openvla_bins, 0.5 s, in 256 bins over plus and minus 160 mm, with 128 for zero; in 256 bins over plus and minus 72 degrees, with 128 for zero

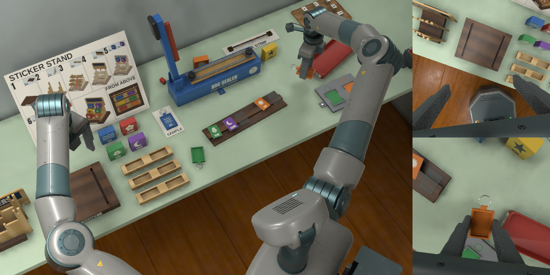R 362 -243 2101, 1 55 84, 46 -74 49, 43. L -367 74 1607, 1 56 83, 55 -70 46, 128. Base. Camera 1692, -1 -55 -83

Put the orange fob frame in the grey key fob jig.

214 142 115 128 147 156 79 128 128 128 128 128 128 255 128 128 128
